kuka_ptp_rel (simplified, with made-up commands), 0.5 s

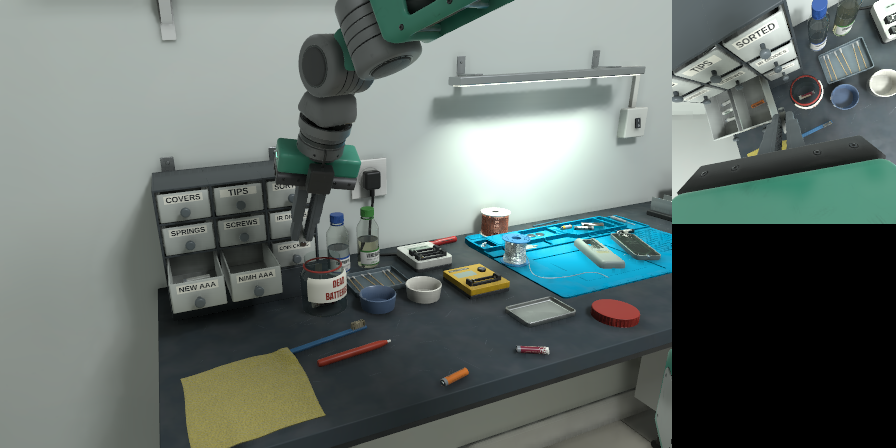R joints -68 37 11 68 3 41 29, 330 635 168, 19 36 -91, 62 -77 -18, 9. Torso joints 502. Camera -270 285 407, 85 42 -32, 42 -90 -4

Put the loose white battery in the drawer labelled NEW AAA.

PTP_REL {A1 -8.11, A2 16.42, A3 -5.23, A4 -18.38, A5 3.94, A6 1.60, A7 -1.06}
GRIP(0.0)
